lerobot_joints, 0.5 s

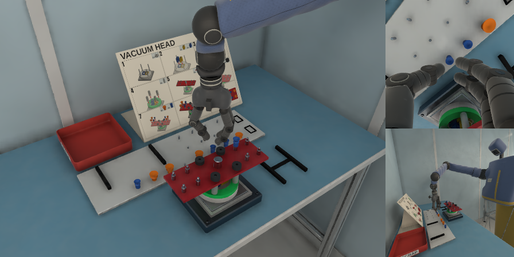R joints 111 26 -124 97 -67 17 -72, 792 -159 82, -5 -4 -100, -63 -77 6, 17, tips 0 -20 177, 15 19 178, -15 19 178. Torso joints 662. Base. Camera 101 261 755, 70 -35 -63, -45 -89 0
{"j1.pos": 111.1, "j2.pos": 26.3, "j3.pos": -124.2, "j4.pos": 97.4, "j5.pos": -66.8, "j6.pos": 17.1, "j7.pos": -72.4, "grip.pos": 11, "thumb_x.pos": 0.0, "thumb_y.pos": -20.2, "thumb_z.pos": 176.6, "index_x.pos": 15.2, "index_y.pos": 18.8, "index_z.pos": 178.2, "middle_x.pos": -15.2, "middle_y.pos": 18.9, "middle_z.pos": 177.8, "t1.pos": 661.6, "forward.pos": 0.0, "left.pos": 0.0, "turn_left.pos": 0.0}

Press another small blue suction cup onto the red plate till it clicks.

{"j1.pos": 109.6, "j2.pos": 26.2, "j3.pos": -124.3, "j4.pos": 96.9, "j5.pos": -66.0, "j6.pos": 15.4, "j7.pos": -71.4, "grip.pos": 11, "thumb_x.pos": 0.0, "thumb_y.pos": -20.1, "thumb_z.pos": 176.9, "index_x.pos": 15.2, "index_y.pos": 18.6, "index_z.pos": 178.3, "middle_x.pos": -15.2, "middle_y.pos": 18.3, "middle_z.pos": 177.7, "t1.pos": 661.7, "forward.pos": 0.0, "left.pos": 0.0, "turn_left.pos": 0.0}
